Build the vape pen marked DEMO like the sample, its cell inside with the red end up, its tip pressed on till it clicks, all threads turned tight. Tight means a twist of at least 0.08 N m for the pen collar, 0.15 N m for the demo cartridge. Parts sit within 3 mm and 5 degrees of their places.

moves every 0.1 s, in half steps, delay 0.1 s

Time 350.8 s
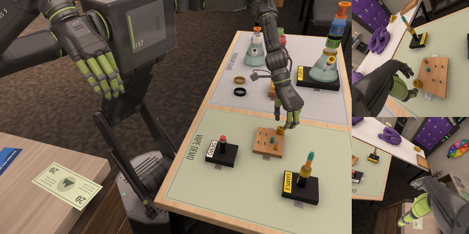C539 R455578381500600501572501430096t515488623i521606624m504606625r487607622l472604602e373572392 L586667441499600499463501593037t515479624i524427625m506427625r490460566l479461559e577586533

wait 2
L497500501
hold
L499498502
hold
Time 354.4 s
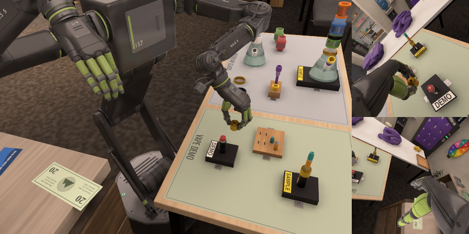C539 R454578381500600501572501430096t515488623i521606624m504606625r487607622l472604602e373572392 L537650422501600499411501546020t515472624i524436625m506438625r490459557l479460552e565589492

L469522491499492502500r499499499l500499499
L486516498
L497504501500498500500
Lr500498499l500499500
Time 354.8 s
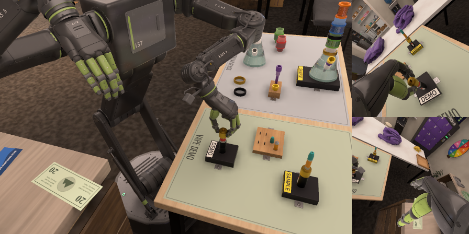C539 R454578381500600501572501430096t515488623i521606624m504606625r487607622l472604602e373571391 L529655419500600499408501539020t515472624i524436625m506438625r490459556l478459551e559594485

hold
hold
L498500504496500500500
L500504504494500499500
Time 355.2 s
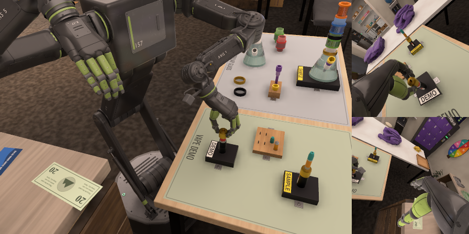C539 R454578381500600501572501430096t515488623i521606624m504606625r487607622l472604602e373572392 L529655419500600499408501539020t515472624i524436625m506438625r490457556l478458551e558594484

L500512504
L500518504
L500518504
L501516503500506500500
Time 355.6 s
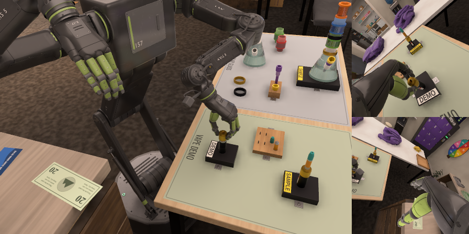C539 R454578381500600501572501430096t515488623i521606624m504606625r487607622l472604602e373572392 L529658419501600497408502539020t515472624i524436625m506438625r490457556l478458551e559596485

L501508503500528500500e513492515
L499502502499554502500e530474531
L502502501505580504500
L503500499512596508500
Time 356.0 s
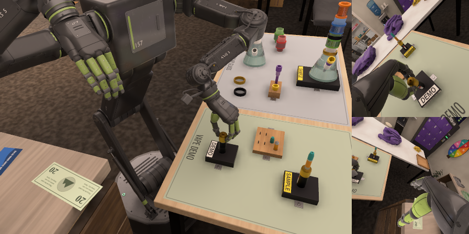C539 R454578381500600501572501430096t515488623i521606624m504606625r487607622l472604602e373571392 L529660419499600497422501563020t515472624i524436625m506437625r490457556l478458551e562594489

L501500498516604509500e532458545
L498500499516602507500e519440522
L498500499516590503500
L498498499513580499500
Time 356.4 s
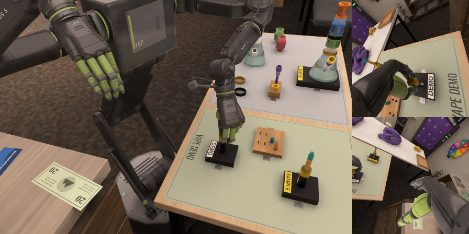C539 R455579381500600501572501430096t515488623i521606624m504606625r487607622l472604602e373572392 L529660419498599511485489598020t516472624i524436625m506438624r490457556l478458551e568584497

L497498501512576499500
L497498501512576497500
L497498503514576493500
L496498505510582491500t500482495m500505498
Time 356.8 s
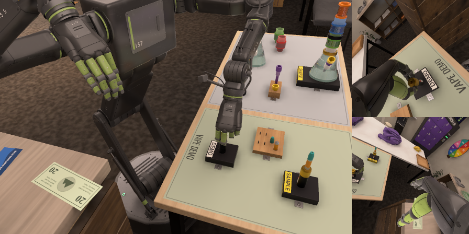C539 R454578381500600501572501430096t515488623i521606624m504606625r487607622l472604602e373572392 L529660418509598519541479589021t517473625i524437625m506438624r490457556l478458551e567579495

L496498505508590492500
L497498507505596494500e477524468
L499498508502602495500e475520467
L500500509502604496500e472520465
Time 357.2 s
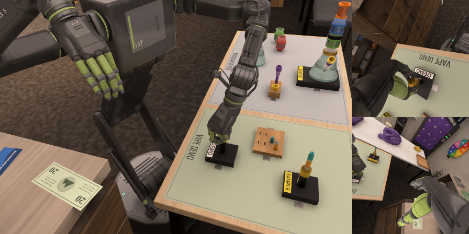C539 R454578381500600501572501430096t515488623i521606624m504606625r487607622l472604602e373571392 L528659418524596511586474543022t516473625i524437625m506437625r490457556l478458551e564584490

L503500508501604498500e469518462
L503500508501604498500
L503502508499604497500
L506502507499604497500e468498464
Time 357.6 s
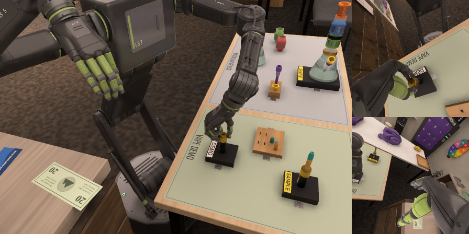C539 R454578381500600501572501430096t515488623i521606624m504606625r487607622l472604602e373571392 L528659419525596491592474470022t515473625i524436625m506436625r490457556l478458551e558588483

L506502505500602496500e470490469
L506500505498604495500e474490471
L507500503499606497500e476488476
L507502503499604497500e480488480
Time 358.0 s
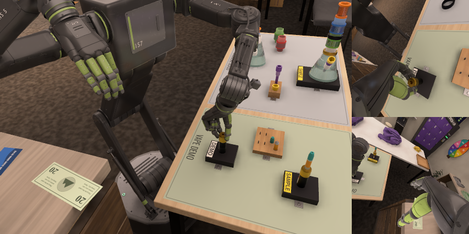C539 R454578381500600501572501430096t515488623i521606624m504606625r487607622l472604602e374572391 L528659420512596476545473415022t515473625i524436625m506436625r490457556l478458551e553587477

L508502501497602497500e487486485
L506500501497586497500
L503500499499544497500
L501502498498512499500
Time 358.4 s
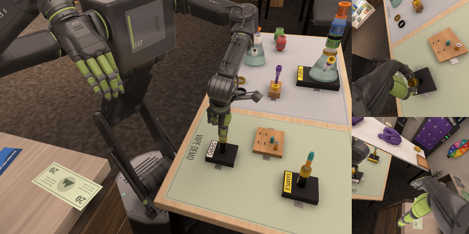C539 R454578381500600501572501430096t515488623i521606624m504606625r487607622l472604602e373571392 L529659420495596474483473405022t515473625i524436625m506436625r490457556l478458551e551584474

hold
L500500500
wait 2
L500502500496498498500t500490498i499505499m500504499
L500502500496492498500t500499500i500501500m500501500
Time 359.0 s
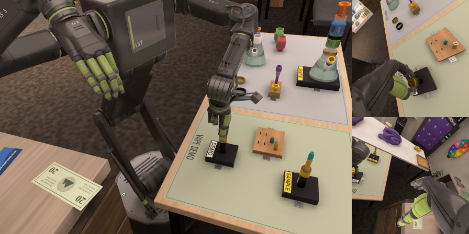C539 R454578381500600501572501430096t515488623i521606624m504606625r487607622l472604602e373571392 L529659420494596474481473405022t515473625i524436625m506436625r490457556l478458551e550584474

L501500498498470499500t500502500i500498500m500498500
L499502497498444499500t500504500i500496500m500496500
L496502498498418499500i500496500m500496500e504512506
L496500500497400501500
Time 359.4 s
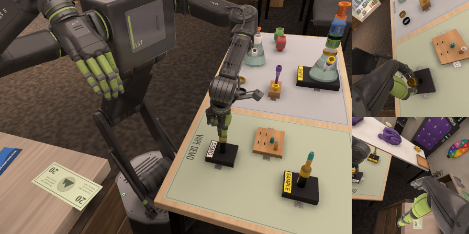C539 R454578381500600501572501430096t515488623i521606624m504606625r487607622l472604602e373571392 L529660419501596473502473404027t514476625i524434625m506434625r490457556l478458551e550586474

L498496499497392501500
L497496501498392499500e523506523
L497498501500394500500
L498498499500394500500
